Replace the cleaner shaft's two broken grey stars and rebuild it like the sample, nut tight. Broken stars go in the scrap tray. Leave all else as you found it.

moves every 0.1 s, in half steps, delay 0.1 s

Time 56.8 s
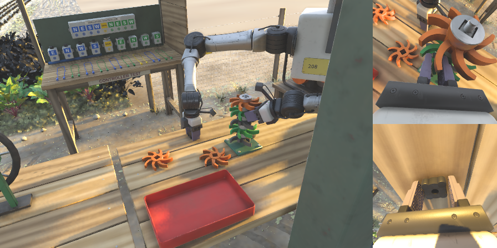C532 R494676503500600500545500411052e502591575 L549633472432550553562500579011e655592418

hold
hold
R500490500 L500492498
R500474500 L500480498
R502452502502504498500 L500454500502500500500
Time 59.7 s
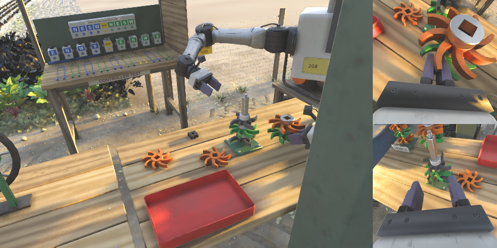C532 R521620505570542443437500423052e516587607 L584647446432550554562500579009e695608410

L517576488
L511576493
L505572495
L502558498
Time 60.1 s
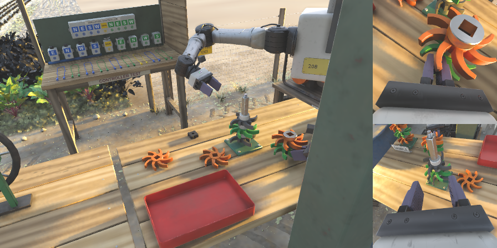C532 R521620505570542443437500423052e516587607 L587663444432550554562500579009e698619413

L500540500
L500520500
hold
hold
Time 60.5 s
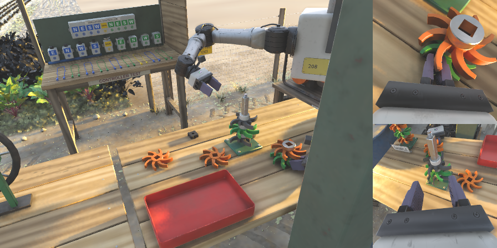C532 R521620505570542443437500423052e516587607 L588672444432550554562500579009e697625416

R505504491500494500500 L502500500
R510510481500484500500
R520522463500470500500
R528532446500460500500 L500500498
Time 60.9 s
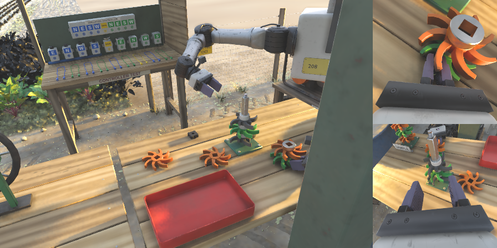C532 R522621503573542446441500419052e514587604 L588672444432550554562500579009e698626416

R538542431500448500500
R547546426500444500500
R561544436500456500500
R573542457500474500500
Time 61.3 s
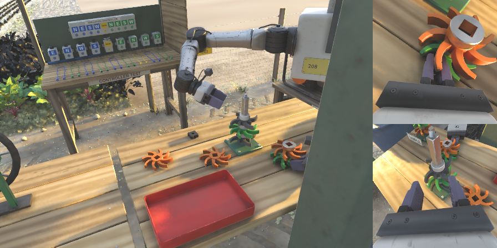C532 R529629490587542474472500404052e503587579 L588672444432550554562500578009e697626416

R580536476502488500500
R579528486
R559516491
R540506495
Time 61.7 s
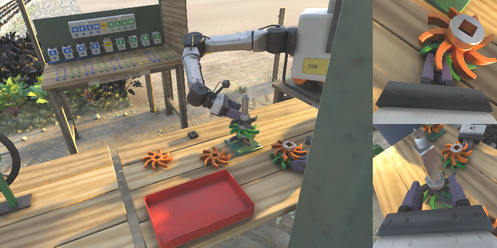C532 R545637483590542486484501401052e500589566 L588672443432550554562500579009e698626416

R520500498
R506500499
hold
hold
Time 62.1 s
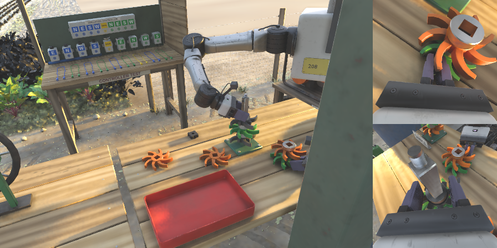C532 R550638482590542486484501401052e500590565 L588672443432550554562500579009e698626416

R500500500500500500460
R500500500500500500460
R500500500500500500460
hold
R500500500500500500460
R500500500500500500460
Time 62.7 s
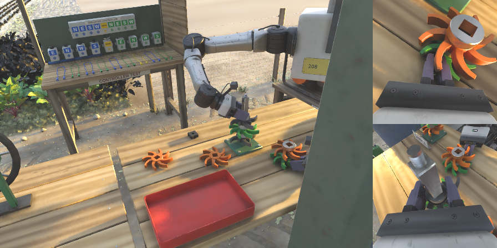C532 R550638482590542486484501401039e500590565 L588672443432550554562500579009e698626416

hold
hold
R500496500
R500486500
R500468500
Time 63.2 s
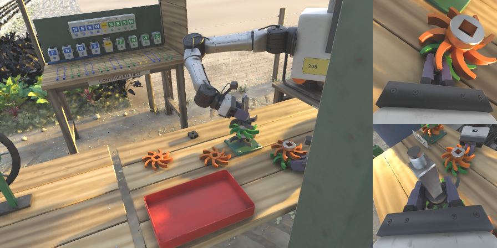C532 R550637482590542486484501401038e500590565 L588672443432550554562500579009e698626416

R500442500
R498420502
R498406502
R500402500e502472514 Le500500500
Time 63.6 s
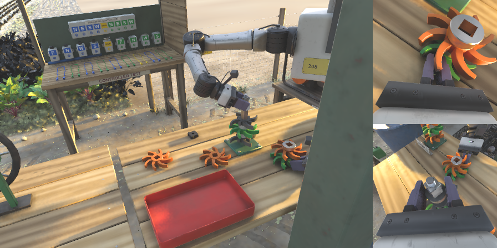C532 R550624482589542485484500401038e501587568 L588672443432550554562500579009e698626416

R498406500
R492418501500502500500
R476448499500508500500
R454478500500516500500
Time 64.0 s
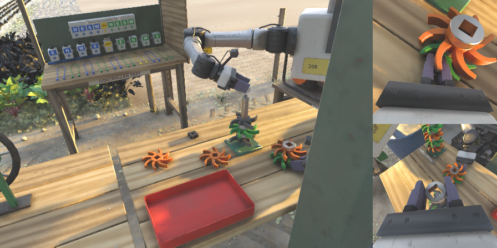C532 R549606482589543484483500402038e501582570 L588672443432550554562500579009e698626416

R427506499500524498500
R403522498498532500500
R391532497500536500500
R385534498500538500500
